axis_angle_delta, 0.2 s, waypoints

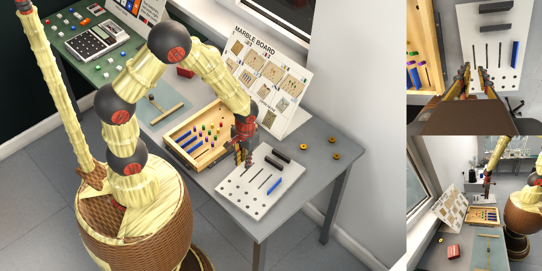R 400 -151 84, 1 2 -100, 1 -100 -2, 20. Camera -386 -840 1499, 42 48 -77, 71 -70 -5

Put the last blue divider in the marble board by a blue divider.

position: 1.3 -6.2 -0.1; rotation: -0.42 0.03 0.91 1.6
